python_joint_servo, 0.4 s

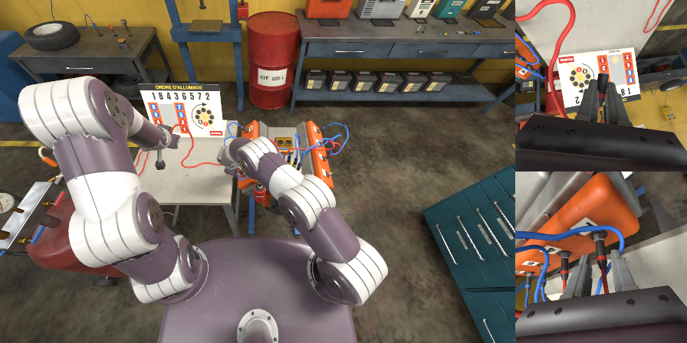R joints -38 66 18 58 -34 30 -1, 533 97 946, 33 -10 -94, -86 37 -34, 32. L joints 18 14 24 112 0 -12 -28, 522 341 1180, 64 21 -73, 5 95 32, 15. Torso joints 881. Base. Head 0 57. Camera 14 2 1743, 54 0 -84, 0 -100 0
right.servo_j([-0.658, 1.159, 0.306, 1.017, -0.599, 0.522, -0.014])
right.gripper.move(0.032)
left.servo_j([0.318, 0.250, 0.411, 1.948, -0.003, -0.215, -0.490])
left.gripper.move(0.015)
torso.move(0.881)
base.move(0.000, 0.000, 0.000)
head.move(0.001, 0.999)

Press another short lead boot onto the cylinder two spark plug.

right.servo_j([-0.683, 0.948, 0.335, 1.166, -0.569, 0.529, -0.002])
right.gripper.move(0.029)
left.servo_j([0.318, 0.250, 0.411, 1.948, -0.003, -0.215, -0.488])
left.gripper.move(0.000)
